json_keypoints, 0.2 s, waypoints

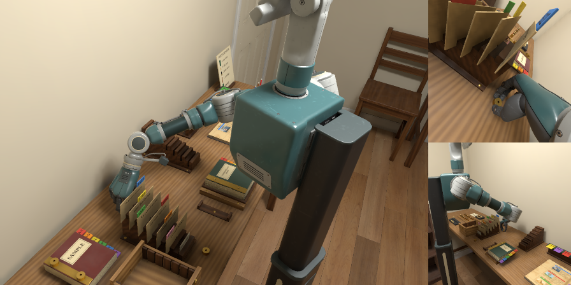R 423 206 16, 0 -1 -100, -43 90 -1, 14, tips 15 32 124, 24 59 126, 6 61 126, -10 40 64, -21 39 58. Base. Camera -325 664 955, 53 -60 -60, -70 -71 9
{"arm": {"points": [423.1, 206.8, 136.1, 430.3, 190.8, 16.2, 416.0, 221.2, 16.0], "thumb": [15.3, 31.5, 124.3], "index": [23.9, 58.9, 125.5], "middle": [5.9, 61.4, 125.6], "ring": [-9.7, 39.9, 63.6], "little": [-21.0, 39.5, 57.8]}, "base": [0.0, 0.0, 0.000]}

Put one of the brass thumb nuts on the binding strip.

{"arm": {"points": [423.0, 206.8, 136.0, 427.5, 196.8, 16.1, 418.7, 215.4, 16.0], "thumb": [16.3, 40.5, 121.3], "index": [22.9, 54.9, 123.5], "middle": [5.9, 55.4, 122.6], "ring": [-9.7, 39.9, 60.6], "little": [-20.3, 39.9, 55.9]}, "base": [-0.1, -0.2, 0.000]}
